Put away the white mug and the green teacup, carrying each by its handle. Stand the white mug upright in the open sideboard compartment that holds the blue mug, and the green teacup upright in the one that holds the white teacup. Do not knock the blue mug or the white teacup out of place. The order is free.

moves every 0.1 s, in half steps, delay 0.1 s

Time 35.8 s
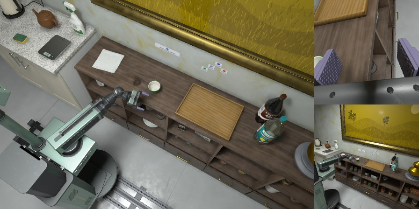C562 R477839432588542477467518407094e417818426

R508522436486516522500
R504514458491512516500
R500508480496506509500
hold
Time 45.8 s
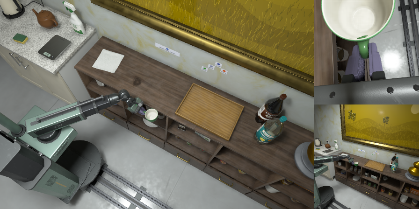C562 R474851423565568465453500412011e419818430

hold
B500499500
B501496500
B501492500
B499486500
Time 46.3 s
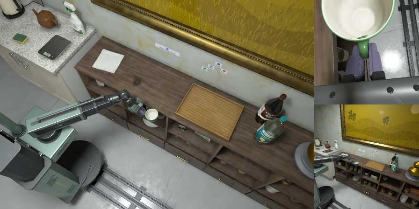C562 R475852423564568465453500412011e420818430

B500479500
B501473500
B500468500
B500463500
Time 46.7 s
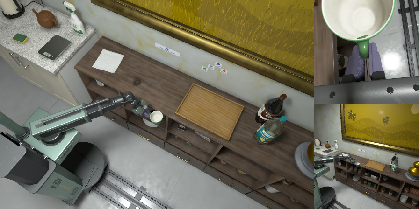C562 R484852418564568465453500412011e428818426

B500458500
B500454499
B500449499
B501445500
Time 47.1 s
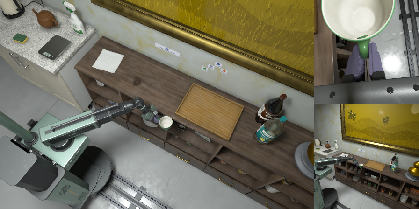C562 R503851406564568465453500412011e448818413

B501441500
B500438500
B500435500
B500433500
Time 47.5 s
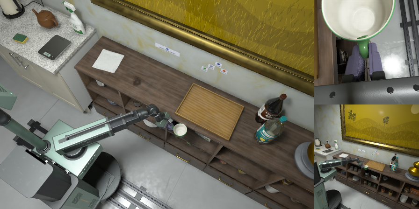C562 R527851392564568465453500412011e472818399

B501431499
B501430499
B500428500
B500428500
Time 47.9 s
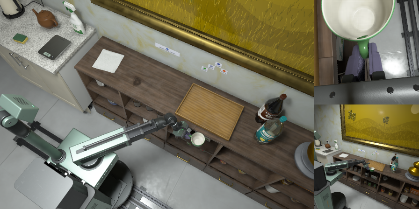C562 R554851376564568465453500412011e500818383

B501428500
B501429499
B500430499
B501432500
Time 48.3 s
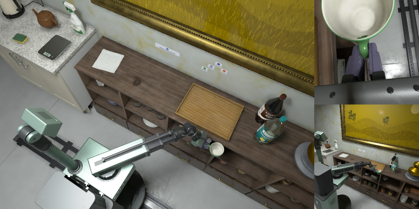C562 R582852360564568465452500412011e527818367

B501434500
B500436500
B501440500
B501443500
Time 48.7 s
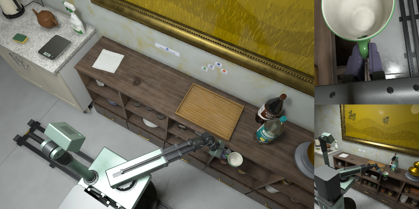C562 R607852346564568465452500412011e552818353

B500446499
B500450499
B501455500
B501460500
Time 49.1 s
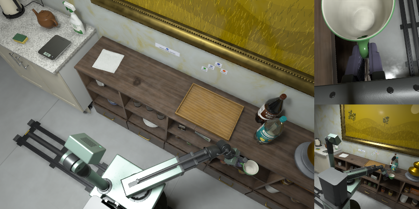C562 R624852335564568465452500412011e567818344

B500466500
B500471500
B500476500
B500482500
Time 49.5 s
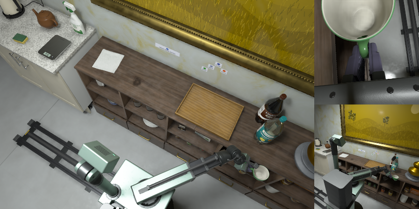C562 R637852328564568465452500412011e581818336

B500488500
B500494500
hold
hold
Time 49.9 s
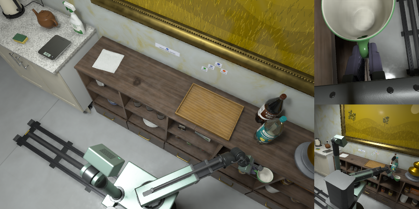C562 R641852325564568465452500412011e586818333

hold
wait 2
R500504500
R500512500e500512500
R500520500e500520500
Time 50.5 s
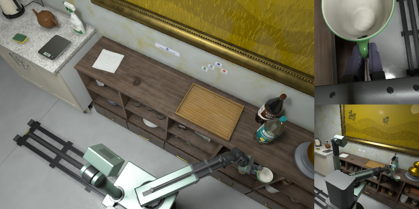C562 R640852325564568465452500412011e586820333

R500528500e500528500
R500536500e500536500
R500542500e500540500
R500548500e501542498
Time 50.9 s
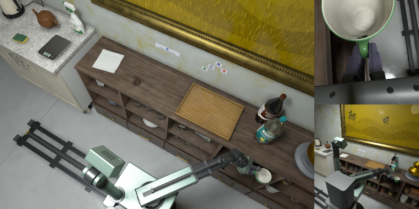C562 R640858325564568465452500412011e586825333

R500556500e504544498
R500554500e503542500
R500552500e500542500
R498550499e500542500
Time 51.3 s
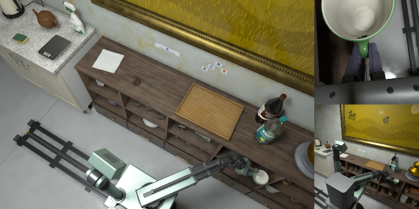C562 R641870325563570466452500412011e587837333

R500548500e498542499
R500550500e500542500
R500552500e500542500
R500552500e500542500
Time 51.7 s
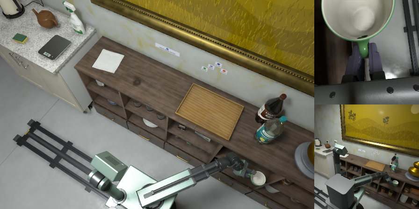C562 R640880325563570466452500412011e587847332

R499552502e500542500
R500548500e497542500
R500548500e500542500
R500552500e500542500
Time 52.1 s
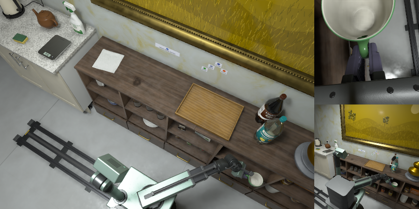C562 R640889325563570466452500412011e587855333

R500552500e500542500
R500550500e500542500
R500548500e497542500
R500550500e500542500
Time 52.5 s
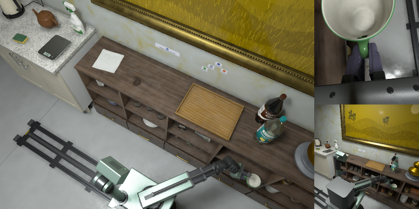C562 R641899325563570466452500412011e587865333

R500550500e500542500
R498550499e500542500
R497550500e500542500
R499548502e500542500
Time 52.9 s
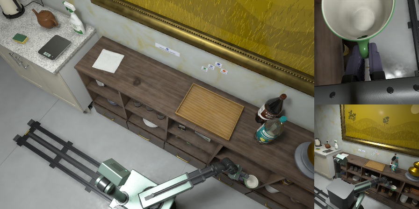C562 R640910325563570466452500412011e586877333

R500550500e502542501
R500548500e500542500
R500542500e499542502
R500532500e496538502
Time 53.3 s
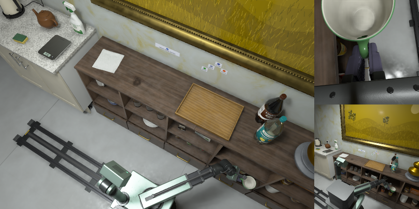C562 R640920325563569465452500412011e586887333

R500522500e499526502
R500512500e500512500
hold
hold
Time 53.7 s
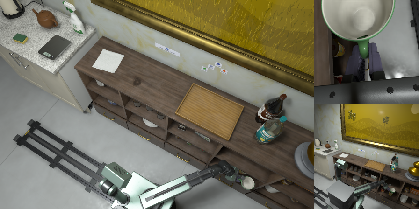C562 R640924325564568465452500412011e586891333

R509498512500494500500
R518498526500488500500
R532498544500480500500
R546498562501472498500
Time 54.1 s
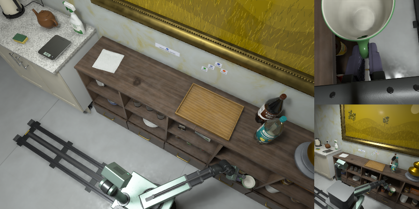C562 R642924328566568468456500410011e587891334

R553500573501466498500
R554500578498464499500
R548498582500466500500
R540500583502470501500
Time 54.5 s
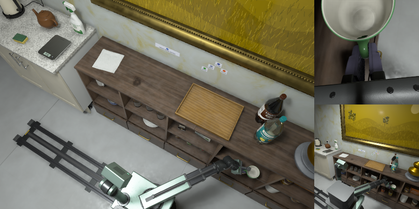C562 R653924343571568484479499402011e596891341

R527508573501476506500
R518516556502482511500
R507518533501490516500
R501516516501496516500
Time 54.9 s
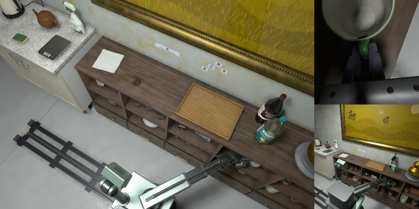C562 R660926359569572498498500400011e604891349

R498512506502498511500
R499506502500500507500
R500502500
hold
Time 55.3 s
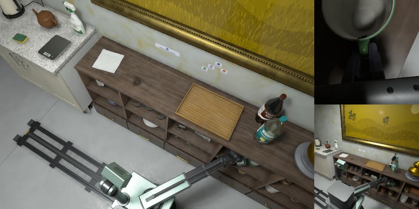C562 R660929361562578500500500400011e607891350

hold
R500502500502500501531
hold
hold
hold
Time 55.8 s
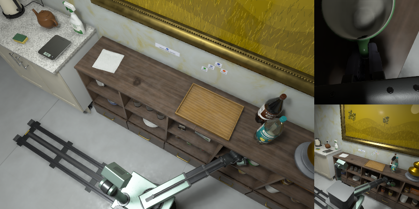C562 R660929361562578500500500400011e607891350

hold
hold
hold
hold
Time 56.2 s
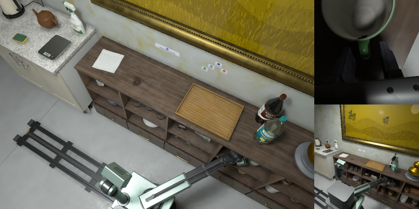C562 R660929361562579500500500400042e608891350

R492500497500500500526
R478498493500500497500
R455496483501498496538
R433494466501496496500
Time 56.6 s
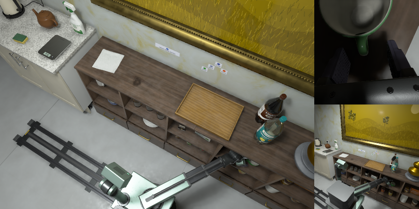C562 R657929360563578500500500400075e602891348

R417494450499494494500
R412494441499494494500
R414494435501496496500
R416494432501500496500
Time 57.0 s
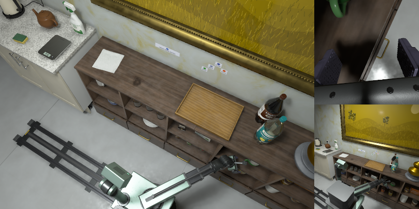C562 R641928351566575503504500400094e586891339

R423492436500506493500
R433488439500518490500
R456482449498524486500
R485476464497522480500
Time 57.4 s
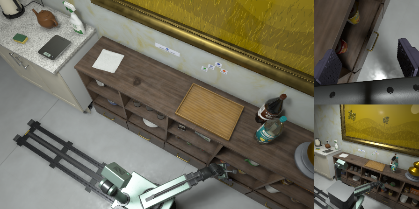C562 R622925335571570498496501400094e563891326

R510472477499512479500
R522472484499500479500
R521476489498494483500
R516484495498494489500
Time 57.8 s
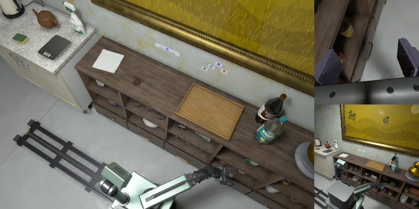C562 R624920330580560492489501401094e562891324

R511490498498496493500
hold
hold
hold
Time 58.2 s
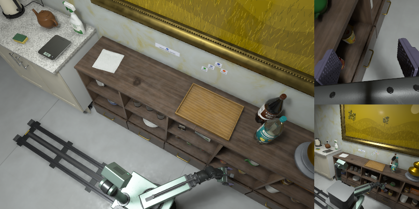C562 R626918329583555494493500400094e562891323

hold
hold
hold
hold
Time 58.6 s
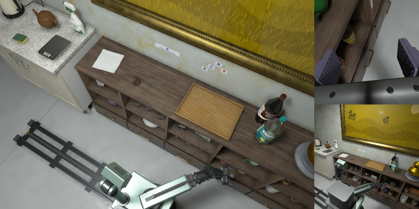C562 R626918329583555494493500400094e562891323

hold
hold
hold
hold
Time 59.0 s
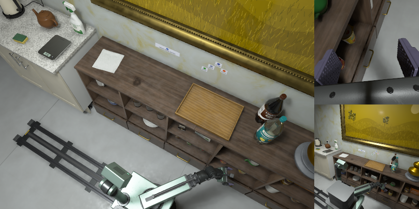C562 R626918329583555494493500400094e562891323

done
